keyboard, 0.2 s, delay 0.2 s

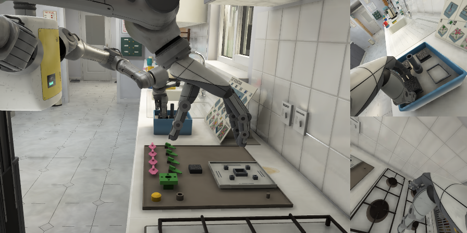R 64 177 552, 0 100 0, 100 0 -9, 104, tips 9 -10 133, 25 112 135, 6 113 135, -11 113 131. L -43 389 1500, 9 99 -8, 8 -9 -99, 39, tips 14 -23 134, 26 -77 135, 7 -78 136, -11 -47 60. Base. Camera 479, 1 25 97, 100 -3 0

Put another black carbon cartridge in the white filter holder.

L> f2 w1 x15 thumb 0 0 1 middle -1 0 1
